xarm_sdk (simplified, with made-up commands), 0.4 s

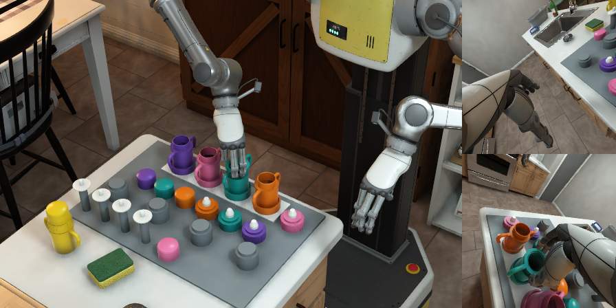R 548 -62 111, 0 1 -100, 72 70 0, 54, tips 13 14 134, 26 84 136, 7 84 135, -12 46 60. L 552 333 183, 0 0 -100, -100 -1 0, 104, tips 9 10 133, 25 -112 135, 7 -113 135, -11 -113 131. Base. Camera 1700 908 1366, -59 -51 -63, -63 77 -3
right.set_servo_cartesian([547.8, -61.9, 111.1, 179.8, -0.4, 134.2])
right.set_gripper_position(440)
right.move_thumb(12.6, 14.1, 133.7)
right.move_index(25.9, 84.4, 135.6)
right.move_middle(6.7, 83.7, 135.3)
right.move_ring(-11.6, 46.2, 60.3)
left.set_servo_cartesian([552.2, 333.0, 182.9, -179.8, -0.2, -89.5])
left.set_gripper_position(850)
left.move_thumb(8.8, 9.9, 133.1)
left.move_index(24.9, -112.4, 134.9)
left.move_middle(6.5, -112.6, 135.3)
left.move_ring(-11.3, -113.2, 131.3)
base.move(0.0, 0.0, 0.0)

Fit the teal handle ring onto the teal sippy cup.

right.set_servo_cartesian([547.2, -62.1, 100.5, 179.8, -0.3, 134.2])
right.set_gripper_position(319)
right.move_thumb(12.6, 32.2, 131.7)
right.move_index(24.8, 74.9, 134.5)
right.move_middle(6.4, 74.5, 133.0)
left.set_servo_cartesian([552.1, 333.2, 182.9, -179.8, -0.1, -89.5])
base.move(0.1, -0.1, 0.0)
